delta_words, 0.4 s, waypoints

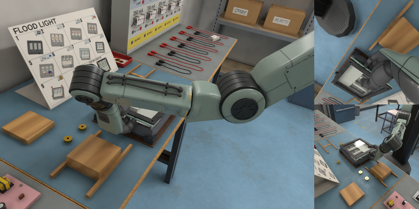R -19 478 643, 41 27 87, -12 96 -25, 37, tips 20 32 148, 31 87 150, 8 90 150, -13 48 79. Base. Camera 576, 7 57 82, 99 -13 0

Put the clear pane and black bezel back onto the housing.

R left 5 down 10 near 5 tipnear 4 cw 1 tipleft 2 close 4t500500500i499495499m500495500r500500500 B500500500
